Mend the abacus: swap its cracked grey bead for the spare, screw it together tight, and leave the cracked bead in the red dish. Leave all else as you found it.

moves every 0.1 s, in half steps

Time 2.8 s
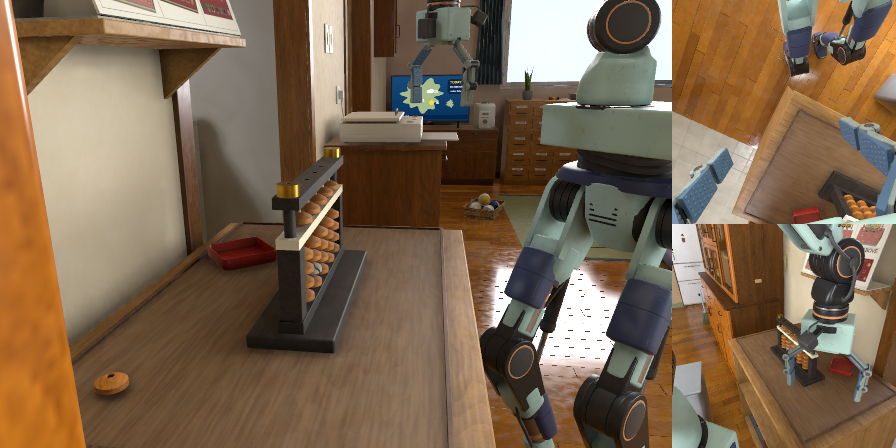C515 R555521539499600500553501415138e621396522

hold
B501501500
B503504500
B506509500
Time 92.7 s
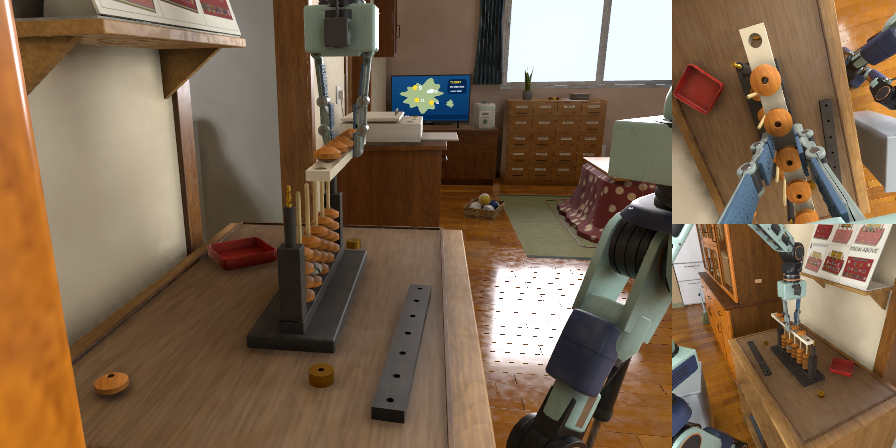C515 R506529451500600501598501482027e580413460

R540544508500504500500
R535546507
R532550506
R531552507500502500500e494510514
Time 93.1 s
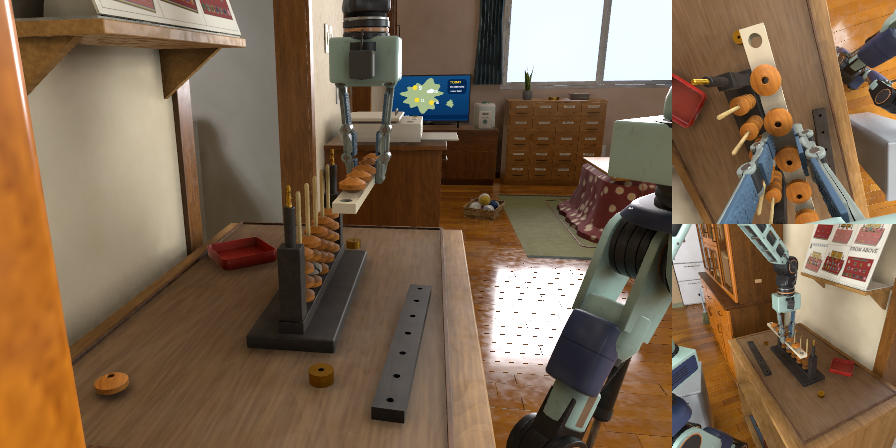C515 R514539453500600501598501480027e581413461

R528552506
R523554506500502500500
R522556504500502500500
R519554501500502500500
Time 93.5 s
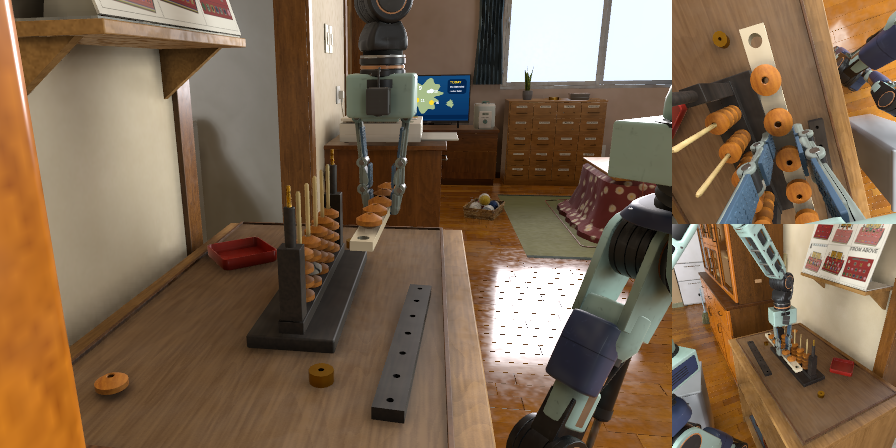C515 R519551454499600501598501478027e577416464

R515556503500502500500
R513558502
R510558502500502500500
R507554501500504500500
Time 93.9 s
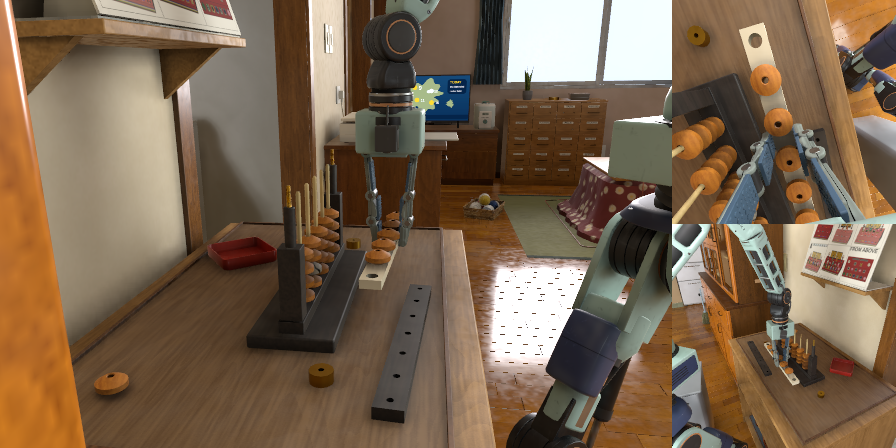C515 R522564454500600500597500477027e571422464

R504548500
R503536501
R503526501
R500514500
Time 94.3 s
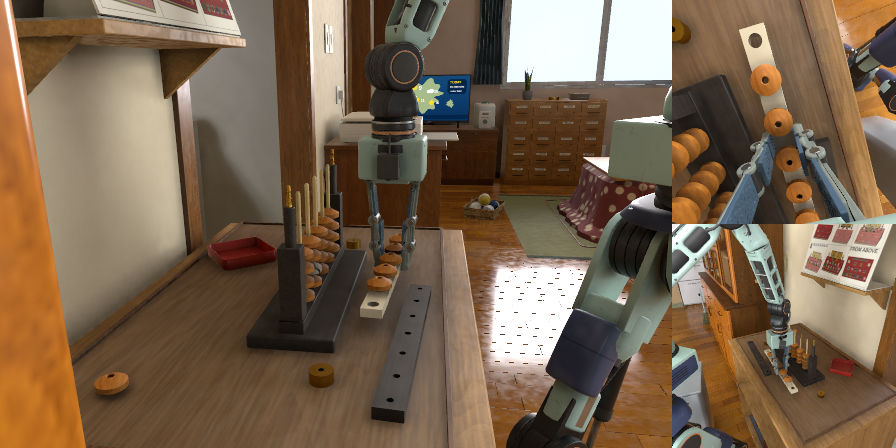C515 R523572454500600500597500476027e566427464

hold
hold
hold
hold
R500512500
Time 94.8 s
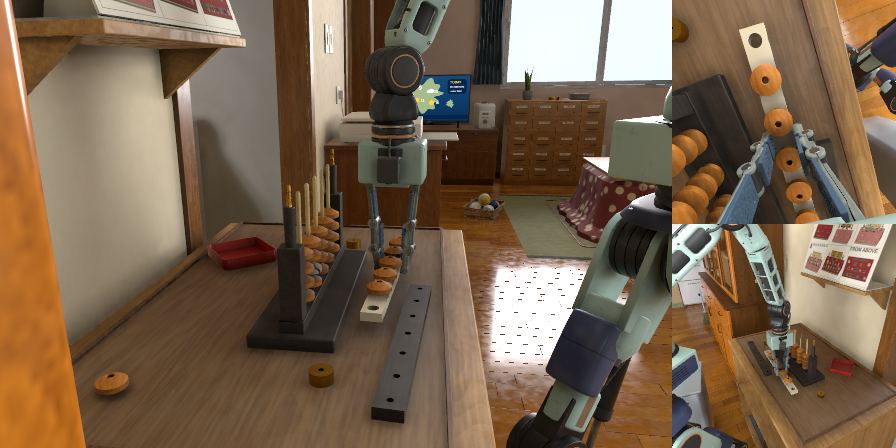C515 R523574454500600500597500476027e565427464

R500526500
R500526500
R502520499499500503517
hold
